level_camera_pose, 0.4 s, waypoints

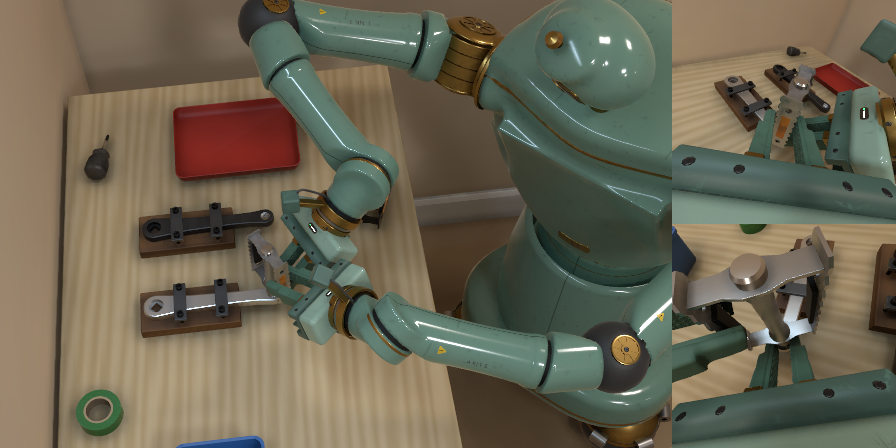R -112 1369 875, -60 71 -36, -53 -2 85, 15. L -104 1309 838, -71 38 59, 64 0 77, 23. Camera 2216, -2 81 58, 100 2 0
R472842469440571464447498585015 L474827460429538559564500577023

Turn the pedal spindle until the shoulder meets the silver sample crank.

R472842467429570491487500599009 L470828459439538570575499566021
